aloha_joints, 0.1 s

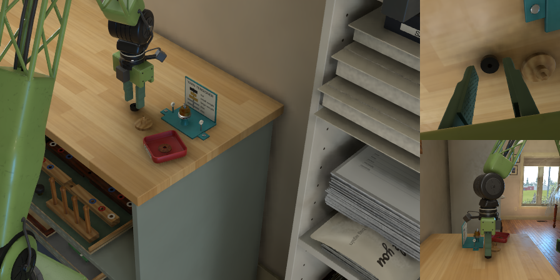R joints -9 27 125 0 29 22, 666 92 22, 0 0 -100, -24 -97 0, 36. Torso joints 470. Camera -538 -833 1130, 67 39 -63, 52 -86 3
[-0.150, 0.468, 2.176, 0.007, 0.498, 0.390, 0.34, 0.470]

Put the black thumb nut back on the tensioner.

[-0.149, 0.488, 2.187, 0.008, 0.468, 0.389, 0.34, 0.470]
